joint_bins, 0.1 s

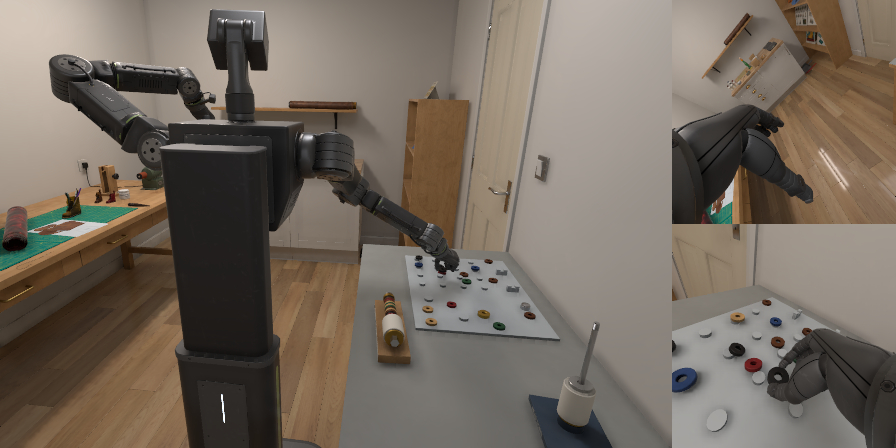R joints 66 0 118 87 -13 -46 -47, 446 -560 60, 42 11 -90, 27 -96 1, 14, tips 13 20 105, 13 56 105, 5 37 58, -8 34 52, -17 33 47. L joints -8 121 30 125 98 -62 52, 443 265 485, 0 0 -100, -100 0 0, 81, tips 13 10 103, 18 -89 104, 3 -89 105, -11 -90 102, -24 -88 86. Torso joints 833. Base. Camera -825 -333 626, 94 12 -31, 13 -99 2

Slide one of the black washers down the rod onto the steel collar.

136 128 129 135 122 126 126 2 128 128 128 128 128 128 128 128 128 128 128 128 128 128 128 128 128 128 128 128 128 128 255 128 128 128 128 128 128 128 128 128 128 128 128 128 128 128 128 128 128 128
